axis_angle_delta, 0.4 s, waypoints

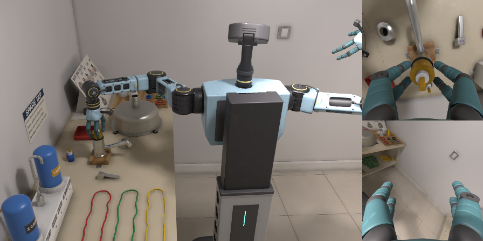R 265 -500 1353, 79 29 -53, 55 -72 42, 112, tips 19 -66 131, 19 66 131, -19 66 131, -19 -66 131. L 219 631 974, 0 0 -100, -98 21 0, 44, tips 18 30 131, 19 -30 131, -19 -30 131, -19 30 131. Base. Camera -1166 326 1808, 87 -6 -49, -7 -100 0

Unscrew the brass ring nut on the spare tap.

right position: 0.0 0.0 0.0
left position: 0.1 0.0 0.1; rotation: 0.00 0.01 1.00 8.3; gripper: 1.6; thumb: 0.0 -0.9 0.0; index: 0.0 1.0 0.0; middle: 0.0 1.0 0.0; ring: 0.0 -1.0 0.0
base: 0.0 0.0 0.0
